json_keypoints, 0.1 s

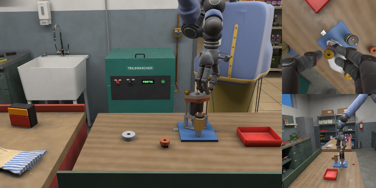R 642 85 211, 0 0 -100, 98 -21 0, 30, tips 0 -27 176, 15 25 178, -15 25 178. Base. Camera 1693 438 578, -78 -53 -34, -56 83 -2
{"arm": {"points": [641.7, 84.6, 330.6, 617.2, 89.8, 210.7, 665.8, 79.4, 210.6], "thumb": [0.0, -27.0, 176.0], "index": [15.2, 25.0, 177.6], "middle": [-15.2, 25.2, 178.1]}, "base": [0.0, 0.0, 0.000]}

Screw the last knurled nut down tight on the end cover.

{"arm": {"points": [639.9, 84.5, 327.6, 620.2, 89.2, 207.4, 661.1, 79.9, 207.7], "thumb": [0.0, -23.0, 177.0], "index": [15.2, 21.0, 178.6], "middle": [-15.2, 20.2, 178.1]}, "base": [0.0, 0.1, 0.000]}
